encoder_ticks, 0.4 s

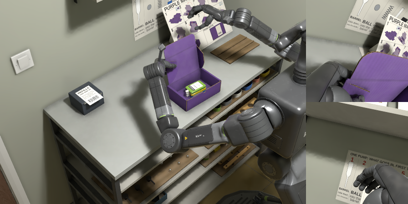R joints 60 34 -37 109 28 -59 57, 602 -110 1205, 59 46 -67, 77 -6 63, 45, tips 15 17 124, 21 77 125, 4 78 125, -12 79 122, -27 81 109. L joints 51 24 -29 85 72 -68 54, 574 49 1056, -18 -86 -48, -97 7 23, 3, tips 16 -40 122, 22 -58 125, 5 -59 124, -12 -59 122, -27 -59 109. Torso joints 327. Base. Camera -442 1069 2177, 55 -48 -68, -68 -73 -3
2736,2433,1627,3287,2367,1377,2696,45,15,17,124,21,77,125,4,78,125,-12,79,122,-27,81,109,2631,2320,1714,3016,2864,1280,2661,3,16,-40,122,22,-58,125,5,-59,124,-12,-59,122,-27,-59,109,327,0,0,2048

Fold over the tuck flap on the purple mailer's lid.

2775,2273,1519,3195,2096,1337,2736,46,15,16,124,21,77,125,4,78,125,-12,78,122,-27,81,109,2626,2318,1708,3014,2860,1279,2662,0,13,-63,111,20,-42,118,5,-53,122,-12,-57,121,-26,-59,109,327,0,0,2048
